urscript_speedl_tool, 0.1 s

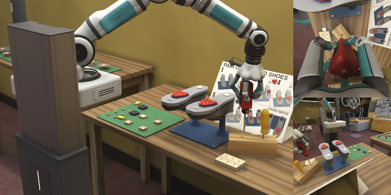R 387 570 1516, -6 99 9, 97 8 -24, 38, tips 0 -28 144, 27 -16 145, 24 16 143, 8 23 137, -20 6 140. Base. Camera 809, -1 35 94, 100 2 0

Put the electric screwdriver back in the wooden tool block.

speedl(in_tool([0.004, -0.007, 0.032, 0.04, 0.02, 0.00]), a=5)
rq_move(217)
set_thumb([0.000, 0.000, 0.000])
set_index([0.000, 0.000, 0.000])
set_middle([0.000, 0.000, 0.000])
set_ring([0.000, 0.000, 0.000])
set_little([0.000, 0.000, 0.000])
set_base([0.000, 0.000, 0.00])
